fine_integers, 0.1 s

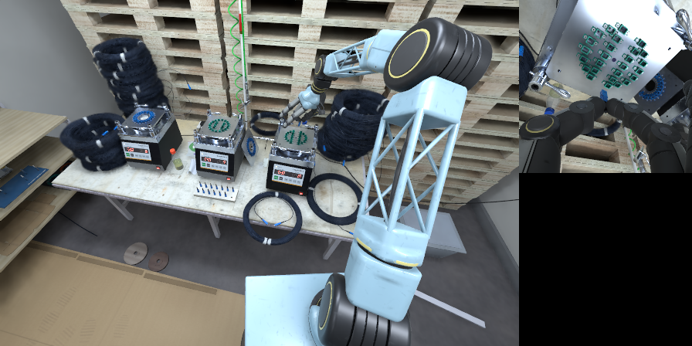R 882 -41 378, 22 18 -96, -25 96 12, 0, tips 0 -12 175, 30 99 175, 0 10 177, -30 99 175. Base. Head -2 50. Camera 18 200 988, 65 -2 -76, -4 -100 0
88173,-4121,37754,-3442,28732,2207,0,0,-1231,17481,3034,9889,17507,0,962,17704,-3034,9894,17502,0,0,0,-364,8649

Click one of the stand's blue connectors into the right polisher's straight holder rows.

90713,-6813,37150,-3454,28519,2203,0,0,-274,17068,3034,9872,17517,0,-507,16992,-3034,9878,17512,8,-1,-4,-363,8647
